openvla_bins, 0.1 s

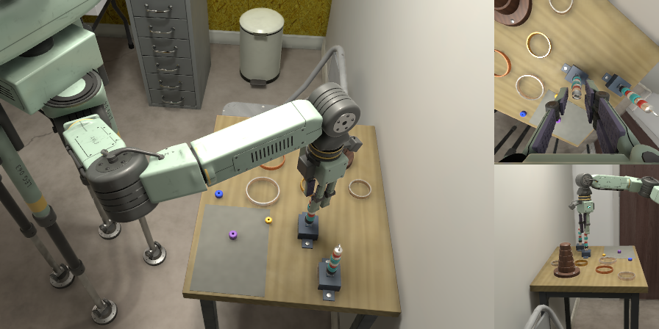R 143 66 908, -1 64 77, 47 68 -57, 28. Base. Camera 875, 1 -64 -77

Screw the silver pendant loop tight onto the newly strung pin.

128 126 125 128 128 128 85 128 128 128
